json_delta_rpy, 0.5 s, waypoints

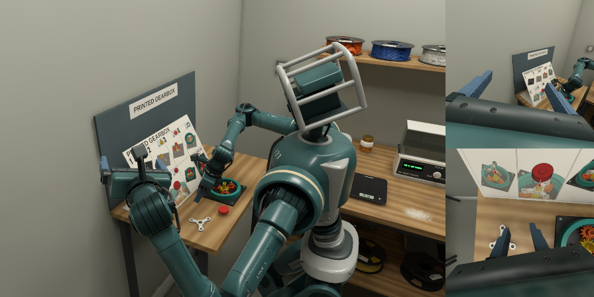R 414 13 902, 40 10 -91, 24 -97 0, 40. L 372 420 1272, 72 -69 -7, -68 -69 -24, 110. Base. Camera -56 929 1653, 34 -82 -47, -92 -39 3

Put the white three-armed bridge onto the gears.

{"right": {"position": {"x": 7.3, "y": 60.7, "z": -44.9}, "rotation": {"roll": 0.0, "pitch": -0.2, "yaw": 2.7}}, "left": {"position": {"x": 0.0, "y": 0.2, "z": -0.4}}, "base": {"forward": -0.1, "left": 0.1, "turn_left": 0.0}}
